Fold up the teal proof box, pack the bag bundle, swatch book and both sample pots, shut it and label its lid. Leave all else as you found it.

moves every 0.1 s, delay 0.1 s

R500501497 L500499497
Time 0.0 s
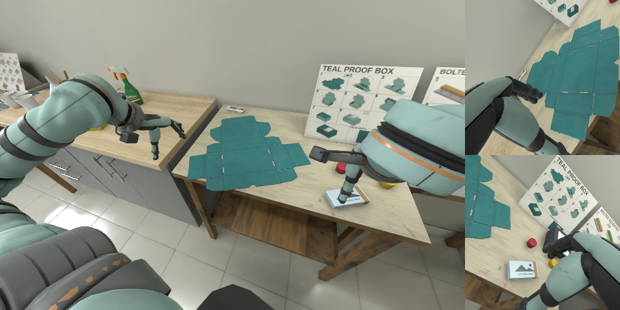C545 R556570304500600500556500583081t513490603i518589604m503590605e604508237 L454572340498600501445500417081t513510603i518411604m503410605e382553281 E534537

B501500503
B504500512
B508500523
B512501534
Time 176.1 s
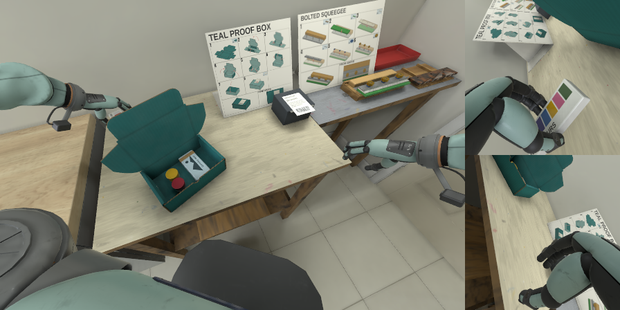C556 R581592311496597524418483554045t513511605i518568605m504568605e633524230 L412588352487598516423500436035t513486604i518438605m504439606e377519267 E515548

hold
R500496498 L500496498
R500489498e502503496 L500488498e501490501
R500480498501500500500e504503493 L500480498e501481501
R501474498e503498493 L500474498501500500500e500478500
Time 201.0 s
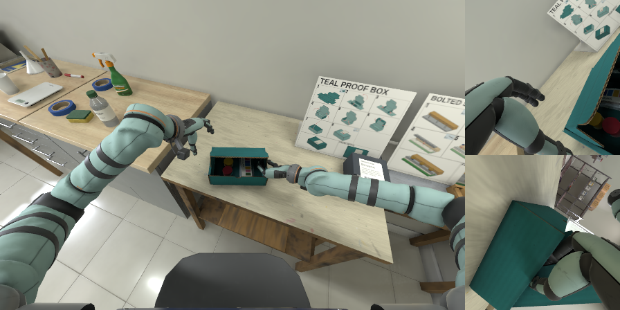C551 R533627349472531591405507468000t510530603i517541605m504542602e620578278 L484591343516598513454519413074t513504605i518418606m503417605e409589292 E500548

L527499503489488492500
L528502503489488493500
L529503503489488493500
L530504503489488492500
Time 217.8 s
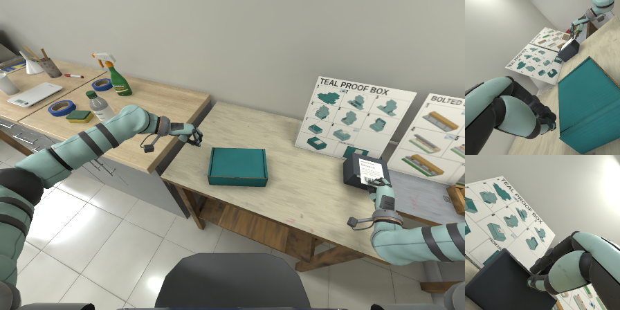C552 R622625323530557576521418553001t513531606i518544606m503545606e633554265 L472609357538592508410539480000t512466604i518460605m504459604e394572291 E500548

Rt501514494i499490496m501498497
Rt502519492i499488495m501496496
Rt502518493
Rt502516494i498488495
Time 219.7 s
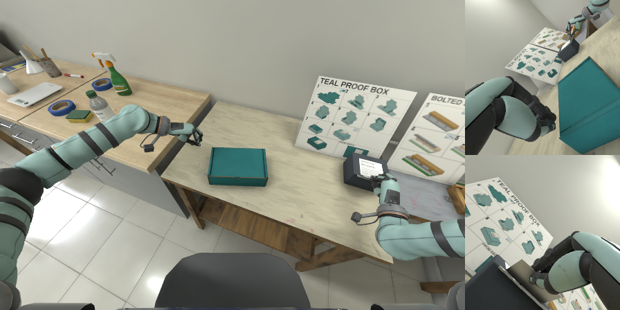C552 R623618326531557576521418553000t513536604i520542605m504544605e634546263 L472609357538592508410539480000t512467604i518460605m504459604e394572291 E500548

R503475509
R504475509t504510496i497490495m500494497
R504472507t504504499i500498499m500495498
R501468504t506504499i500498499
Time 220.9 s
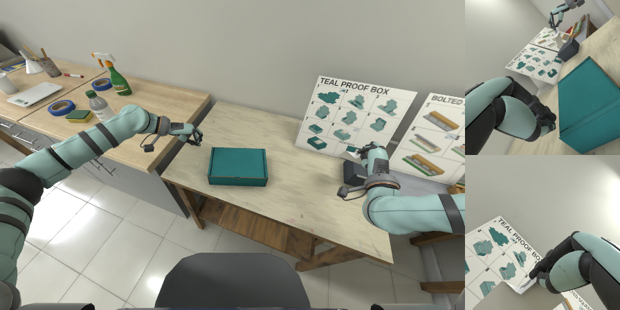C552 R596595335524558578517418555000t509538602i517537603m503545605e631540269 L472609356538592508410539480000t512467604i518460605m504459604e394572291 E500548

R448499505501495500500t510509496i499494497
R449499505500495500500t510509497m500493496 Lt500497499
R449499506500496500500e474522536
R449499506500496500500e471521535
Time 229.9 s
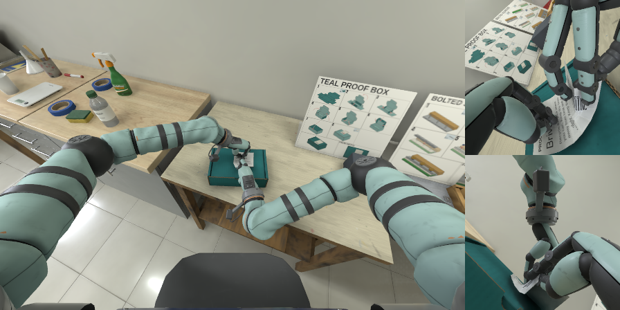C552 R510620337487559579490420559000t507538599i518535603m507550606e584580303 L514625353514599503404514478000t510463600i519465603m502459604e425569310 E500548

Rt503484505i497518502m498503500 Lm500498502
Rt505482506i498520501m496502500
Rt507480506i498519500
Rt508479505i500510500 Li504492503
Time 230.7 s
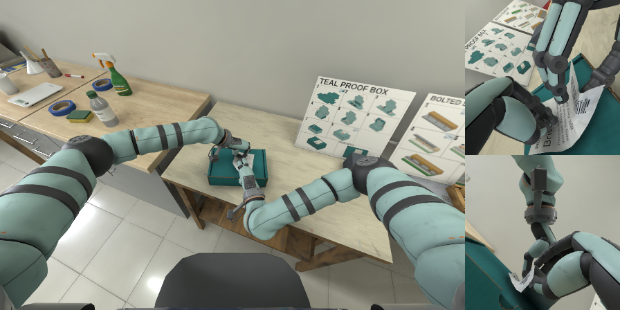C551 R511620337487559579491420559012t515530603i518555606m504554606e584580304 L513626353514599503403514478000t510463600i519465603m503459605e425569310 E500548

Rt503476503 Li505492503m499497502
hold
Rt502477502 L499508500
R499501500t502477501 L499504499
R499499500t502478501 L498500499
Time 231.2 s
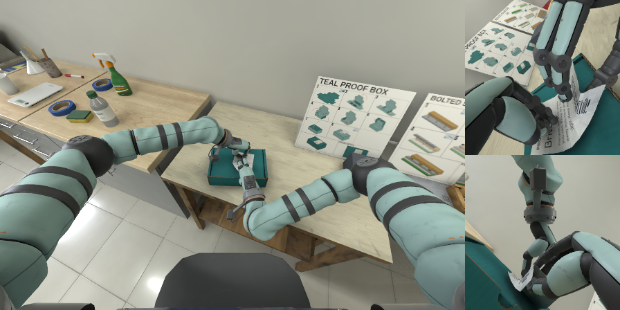C551 R511620337488560579491420559016t515525605i517554605m503554605e584580304 L513626353514599503403514478000t510464600i519465603m502459604e425569310 E500548

R499498499 L497496500t498502500i504492503
R499498498t502482500 L496492501
R500498499t499488500 L491489502t499496498i499502499m500501499
Rt498497499 L487488504t502484494i497511496m501506497
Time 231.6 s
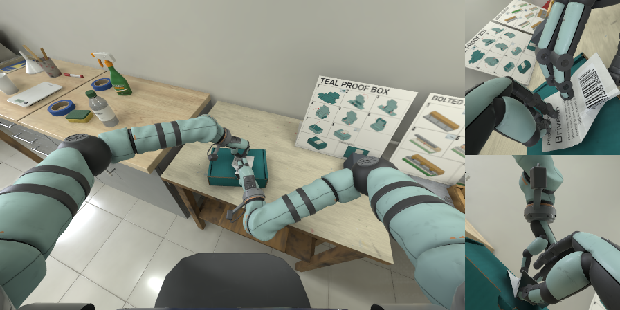C552 R511619336488560579491420559032t516509606i517554605m503554605e584580303 L512624352514599503403514478000t508465600i523458606m502457606e424568309 E500548

Rt498504500 L485488505t504476489i496516492m501509494
Rt497508500 L486490505t503482493i496511495m501508496
Rt498496499 L492494502t501494498i500502499m502506497
Rt499502499 Lt500505503i504497501m502502499
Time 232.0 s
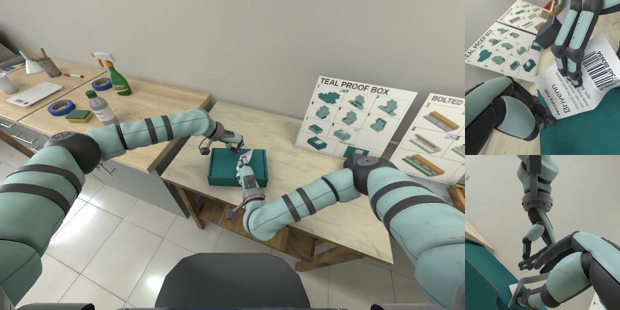C552 R511619336488560579491420559031t513510606i517554605m503554605e584580303 L506619355514599503403514478000t509454597i515466602m501457606e419565309 E500548

Rt500507499 Lt500510505i505494502m502501500
Rt500512499
Rt500515500 Lm501501499
Rt500505500i500497500m500499500 Li501497501
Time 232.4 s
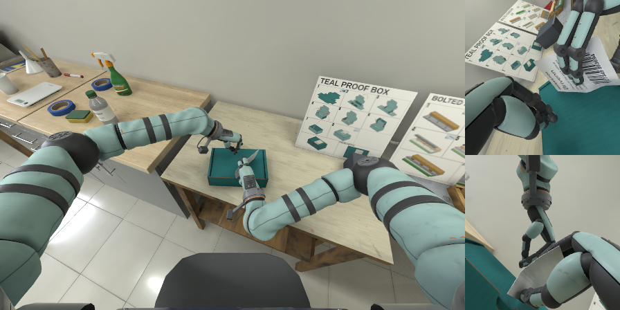C552 R511619336488560579491420559025t513516604i517554605m503554605e584580303 L506619355514599503403514478000t511457600i520462604m502457606e419566309 E500548

R500499498t500507499i500494499m500497500 Lt497507503m500501499
Ri500495499 L500499498
Rt500505499
R499499499m500500499 Lm501502499
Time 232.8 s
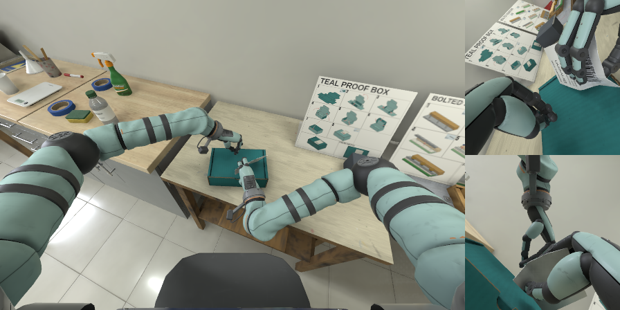C552 R511619336488560579491420559014t513524604i517549604m503551605e584580303 L506619355514599503403514478000t511457600i520461604m502457606e419566309 E500548

Rt500501500i500501500 Lt497507502
R500499499t500499500i500500501m500499500 Li501498501
Ri500497500m500496500
Li501498501
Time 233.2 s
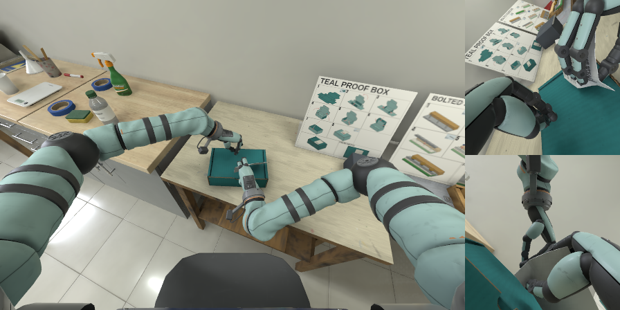C552 R511619336488560579491420559012t513525604i517549605m503551604e584580303 L506619355514599503403514478000t512458600i520461604m503457606e419566309 E500548

R500497499m500496500
R500493499t500501500i500498500
R500491498 Lt496507502
R500491498i500498500m500498500
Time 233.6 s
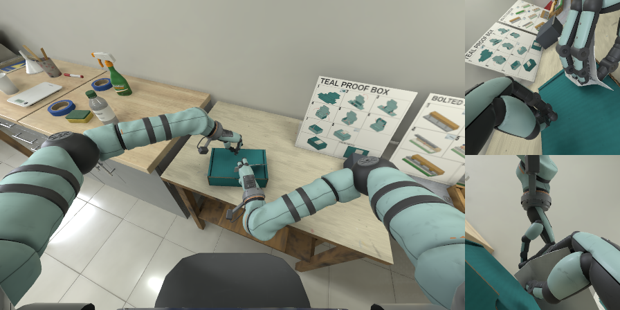C552 R511617336488560579491420559009t513524604i517546605m503547605e585580303 L506619355514599503403514478000t512458600i521461604m503457606e419566308 E500548

R500493499t500502500 Lm501502498
Ri500498500
Rt500502500m500498500 Li501498501
Rt500502500i500498500
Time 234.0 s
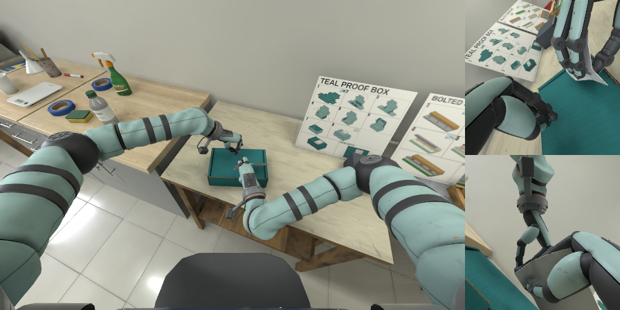C552 R511615336488560579491420559007t513525604i517544605m503545605e585579303 L506619355514599503403514478000t512458600i521460604m503457605e419566309 E500548

Rm500498500 Lm500502499
R501494502500497504500t500502500i500498500 L487494500501500496500
R501487506500493511500m500498500 L467489502502501491500
R500484508500491516500t500502500i500498500e511479505 L454486503503501488500
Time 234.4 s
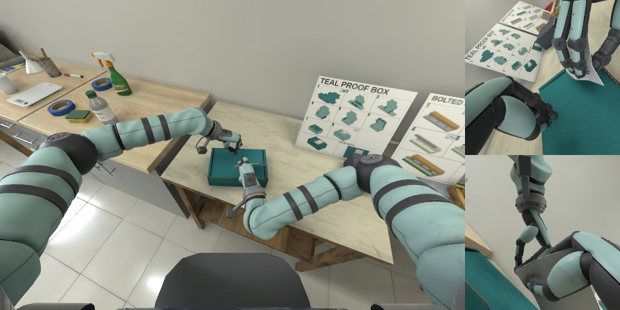C552 R511614337482559579493420559002t513528604i517542605m503543605e587576304 L502618355518598504404518479000t512459600i521459605m503458605e412567305 E500548

R500485508500491517500m500498500e511481504 L450485504503501486500
R500489508500491517500t500502500i500498500e510486501 L463489503502501490500
R501492508501491517500m500498500e509490500 L484495501501500495500
R503494508501491517500t500502500i500498500
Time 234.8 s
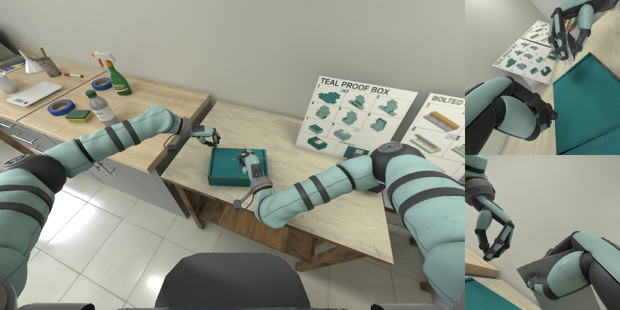C552 R510608341457551574506419559000t513529604i518541605m503541605e593569305 L485613358533594507408534481000t512459600i521459605m503458605e402572297 E500548

R503496508500491517500t500502500i500497499m500498500
R502497508500491516500t500503499
R501498507500491516500m501498499
R500498507500490517500t500504499
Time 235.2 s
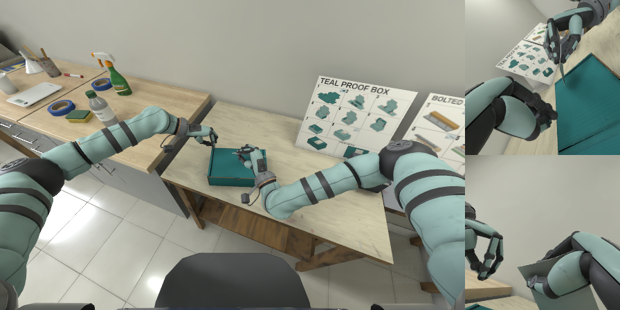C552 R510607344439540568516422560000t513529604i518540605m503540605e594568304 L485613357534594507408535481000t512460600i521459605m503458605e401572297 E500548

R500498507500490517500t500505499i499497499m500498499
R501499507500491517500e494503502
R501499508500492517500
R500499508500491517500i500497499
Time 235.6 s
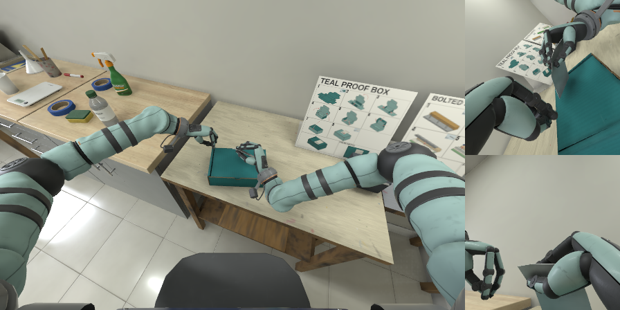C552 R509606348420519557528428564000t513530604i517540605m503540605e593570304 L485613357534594507408535481000t512460600i521459605m503458605e402572297 E500548

R500499507501491517500
R500499505500494512500 Li500500499
hold
R500498499500500501500t500505499
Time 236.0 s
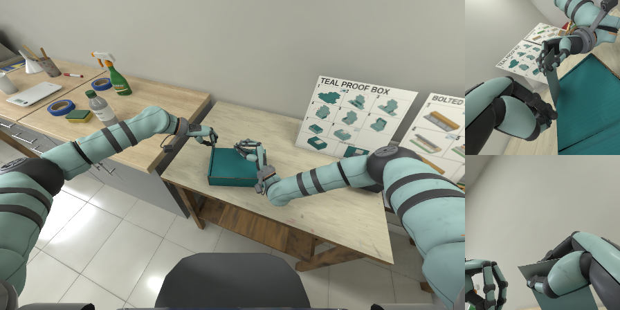C552 R509606351412501547535434567000t513530604i518540605m503540605e590572304 L485613357534594507408535481000t512460600i521460605m503458605e402572297 E500548

Rt500506498
Rm501498499 Li499500500
R501499500500496497500i499496498
R501499500499490492500
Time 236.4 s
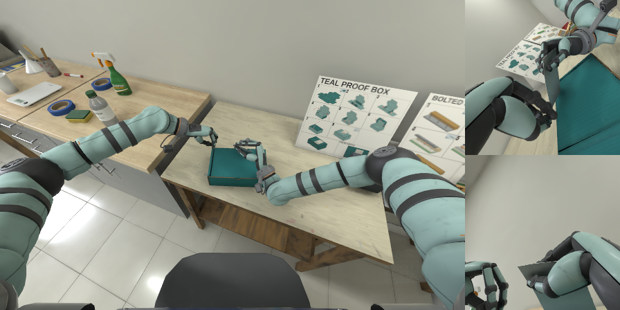C552 R509606351412501547535434567000t513530604i518540605m503540605e590573304 L485613357534594507408535481000t512460600i521459604m503458605e402572297 E500548

R501499500499487489500
R501500500499486488500e499472508
R500502500499488490500
R500504500499493493500t501506498
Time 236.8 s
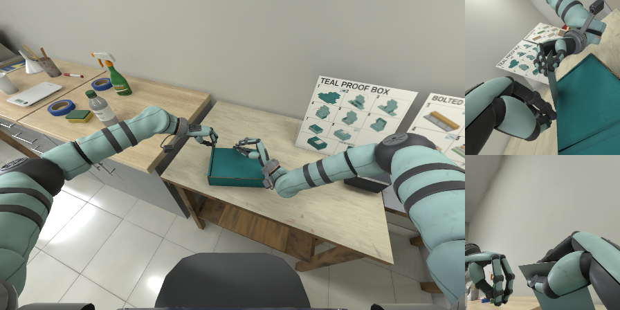C552 R509607351406516529510432572000t513530604i517540604m504540605e591561307 L485613358534594507408535481000t512460600i521459604m503458605e402572297 E500548

R500507496500496495500 L509502501500500502500
R499507492500496495500 L524507505499500504500
R499508490499496494500 L529508505499499504500
R500508490499497493500 L523506502500499504500
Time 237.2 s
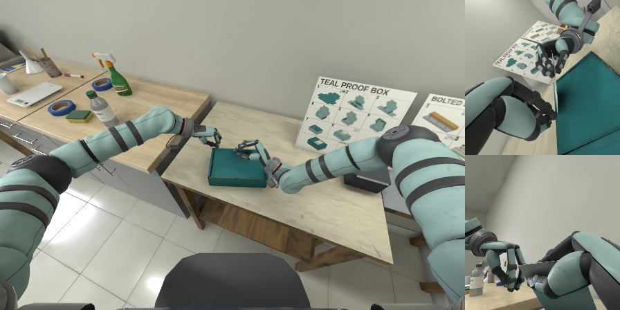C552 R509611349406525522499432573000t513530604i517540604m504540605e591560308 L491616359531595506407531480000t512460600i521459604m503458605e409572301 E500548

R499508490499496491500 L517503500500500505500
R498508491499495490500 L515502499499500505500
R497509492499494489500e501493501 L511501498
R498510494499494487500e501493501 L505499498500500501500
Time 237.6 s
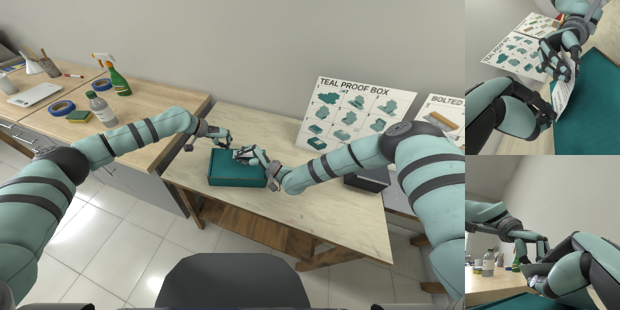C552 R508615345408536516487434574000t513530604i517540604m504540605e590558308 L498618360525597505405525480000t512460600i521459604m503458605e413571304 E500548

R499507496499496490500
R499502497499498496500
hold
hold
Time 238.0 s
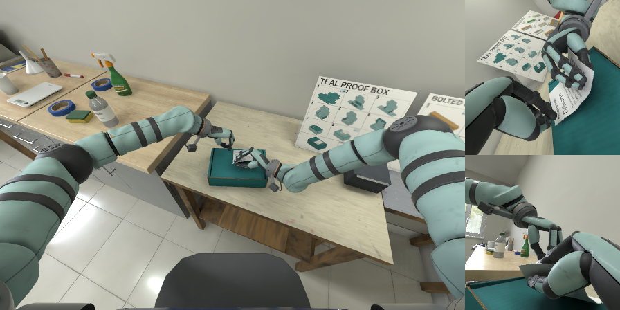C552 R507619344413548510475438574000t513530604i517540604m504540605e591555309 L499618359524597505405524480000t512460600i521459604m503458605e414570305 E500548

R500498499
hold
hold
R499498499
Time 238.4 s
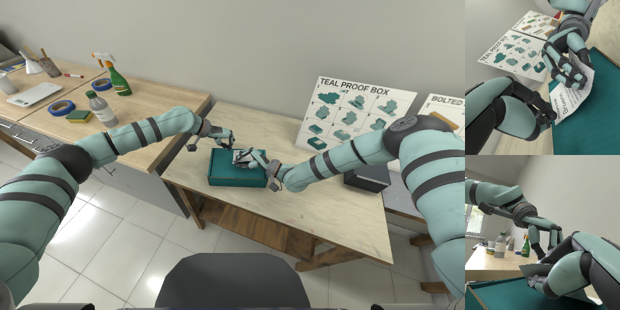C552 R507619344413548510474438574000t513530604i517540604m504540605e591555309 L499618359524597505405524480000t512460600i521459604m503458605e414570305 E500548

hold
hold
R500498499 L501499499
R500499498 L510502498500500503500
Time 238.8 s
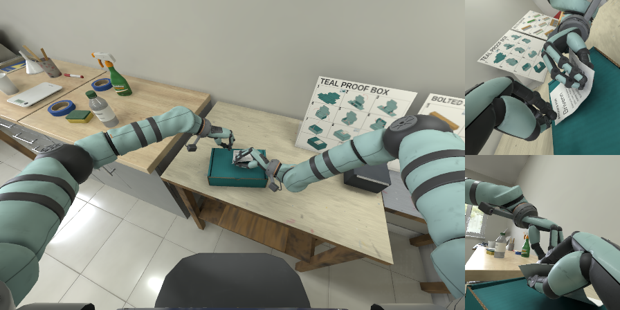C552 R507619344413548510474438574000t513530604i517540604m504540605e591555309 L499618359524597505405524480000t512460600i521459604m503458605e414571305 E500548

R501500497 L520505497499500505500e519492511
R501500497i500497499m500497499 L523507497499500506500e523493512
R501500497 L520508497499500506500
L515509497499500504500
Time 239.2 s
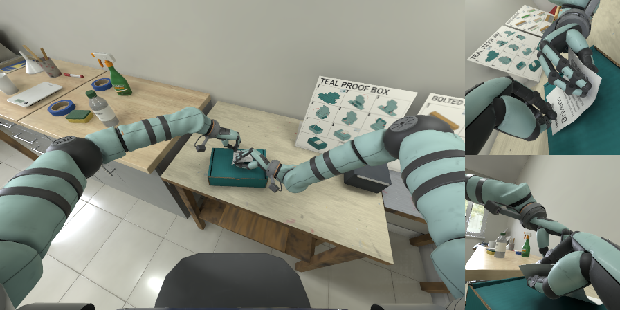C552 R507619343413548510474438574000t513530604i517540605m504539605e591555308 L507621359517599504404517480000t512460600i521459604m503458605e423568309 E500548

L509509498500500502500
L504507499
L501505499
L500505499
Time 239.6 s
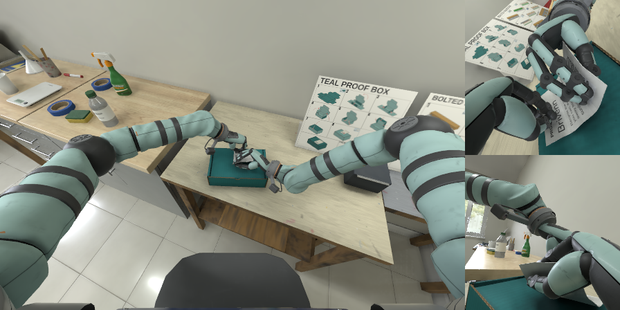C552 R507619343413548510474438574000t513530604i517540605m504539605e591555308 L510625358514599503403514479000t512460600i521459604m503458605e426569309 E500548

L499507499
L499507498
hold
hold
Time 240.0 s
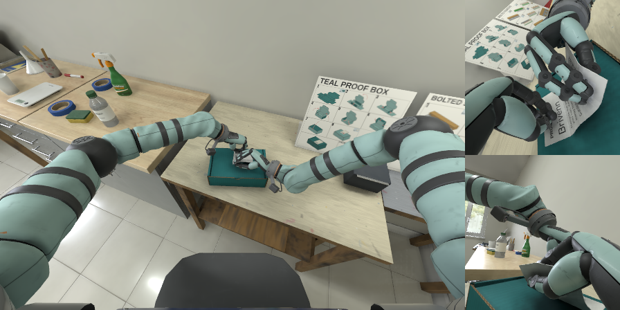C552 R507619343413548510474438574000t513530604i517540605m504539605e591555309 L511625359514599504403515479000t512460600i520460604m503459604e427570310 E500548

Rt501503499i500498499m500499499
R500499501t499500500i500501500m500501500 Lt496505501m500499501
Rt500499500
Rt499498500i500502500m500502500
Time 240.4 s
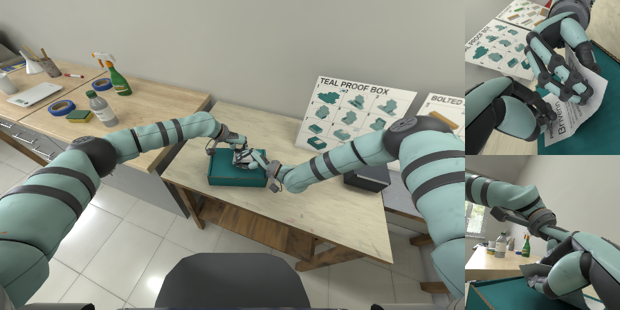C552 R507619343413548510474438574000t514530604i517541605m504540605e591556309 L511625359515599504403515479000t512461600i520460604m503459604e427570310 E500548

Rt500497500i500502500m500503500
Rt500497500i500503500m500503500
Rt499490500i500513501m500513500 Lt497505501
Rt499488500m500514500
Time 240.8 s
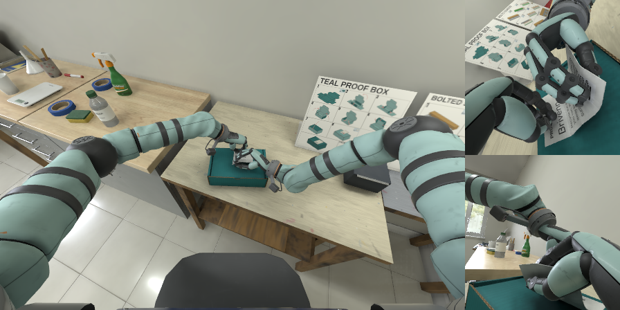C552 R508619343413548510474438574004t514527604i517543605m504543605e591556309 L511625359515599504403515479000t512461600i520460604m503459604e427570310 E500548

Rt499488500i500510500m500511500 Lm499499501
Rt499492500i500505500
Rt500495500 L498507499
R499498499t500498500 Lm500498502
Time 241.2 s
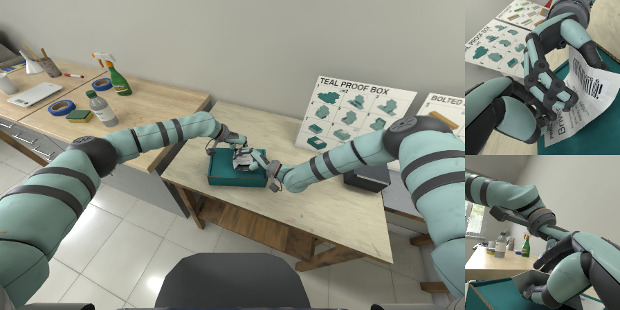C552 R508619343413548510474438574028t512515604i517555605m504555605e591555309 L511625359515599503403515479000t511462600i520460604m503460603e427570310 E500548

R499497497499500499500t501500500 Li501499501
R499496495498500499500t502502500i500499500m500499500e505498498
R499496493498500499500t503508500i500496499m500498499e507499497
R499495492498500500500t504508500
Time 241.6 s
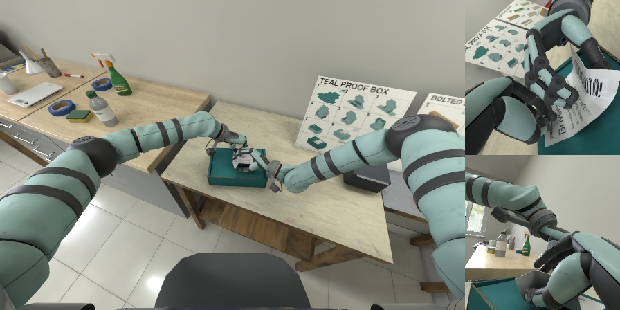C552 R508619342413549509474439575026t509517603i517555605m504555605e593555308 L511625359515599503403515479000t511462600i520461604m503460604e427570310 E500548

R498494491t504503501i500503500m500503500
R499494493
R500494494 Lt497505501
R500494493 Lm499497502
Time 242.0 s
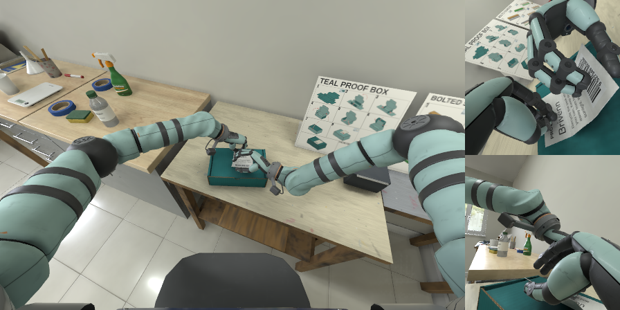C551 R507617339413549509474440576023t513521604i518556605m504557605e595553308 L511625359515599503403515479000t511462600i520461604m503460604e427570310 E500548

R499493492
R499494493
R499496496 Li500499500
hold
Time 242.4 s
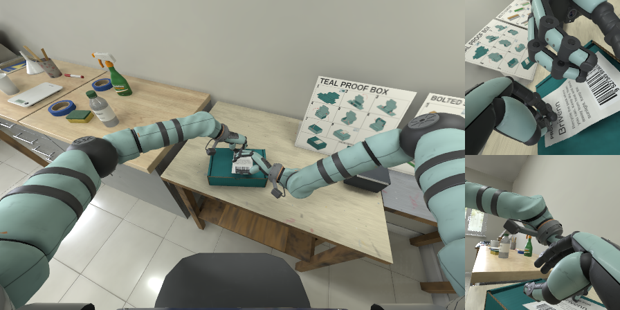C551 R507614336413549509474440576024t513521604i518557605m504558605e596552307 L511625359515599503403515479000t511463600i520461604m503460604e427570310 E500548

hold
hold
hold
hold
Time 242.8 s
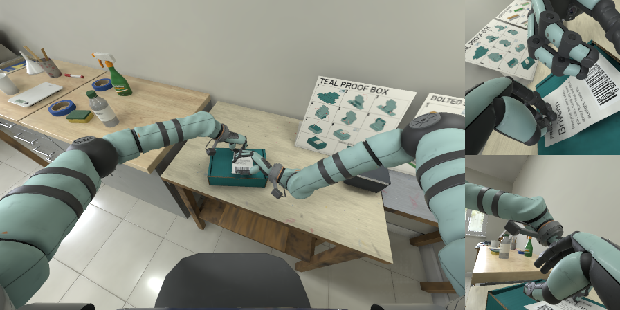C551 R507614336413549509474440576024t513521604i518557605m504558605e596552307 L511625359515599503403515479000t511463600i520460604m503460603e427570310 E500548

R499500501
hold
hold
Li499500500
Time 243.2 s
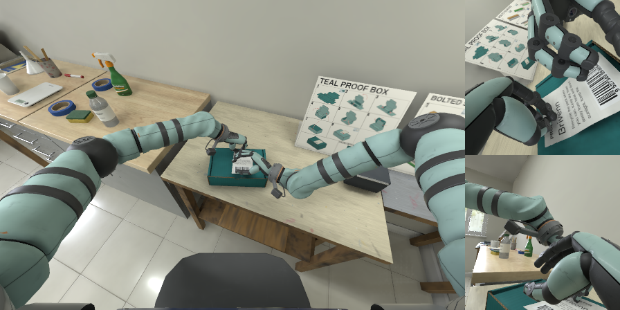C551 R507615336413549508474440576024t513521604i518557605m504558605e596552307 L511625359515599503403515479000t511463600i520460604m503460603e427570310 E500548

hold
R503498499t500497500i500503500m500503500
R521492495t500492500i500509500m500509500 L498505498i500501500
R540485491t500486500i500514500m500514500e537485479 L499503496
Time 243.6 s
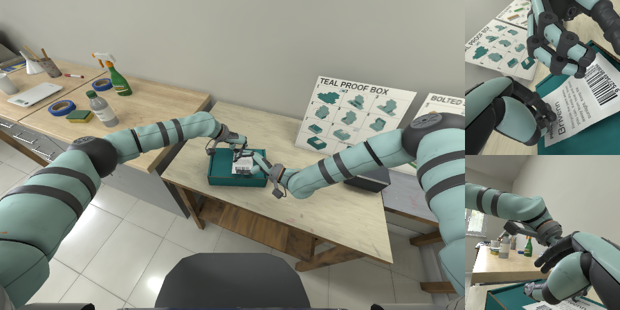C552 R511613335413549509474440576029t513518604i518560605m504561605e600551305 L511625359515599503403515479000t511463600i520460604m503460604e427570310 E500548

R549482490t500485500i500515500m500515500e541482473 L501503493
R551482490500499500500i500511500e541484467 L502503488
R550482491e537484465 L502503486
R551482492t500497500e533484463 L502503486
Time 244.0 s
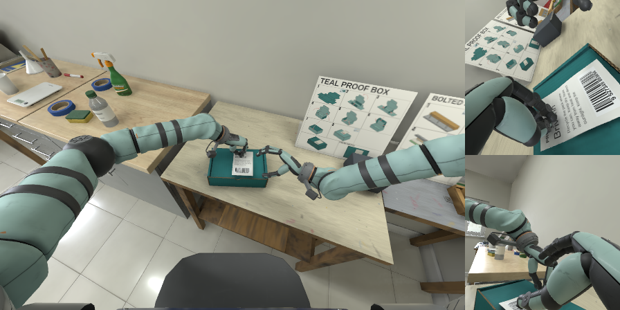C552 R533606331413549509473440576058t513504605i518575605m504575605e617543291 L512626355514599504403515479000t510464600i520461604m503460604e425569309 E500548

R551482493e528484463 L502503487
R547484494e523488465 L502503487
R529490496 L501503487
L499503487i499500500
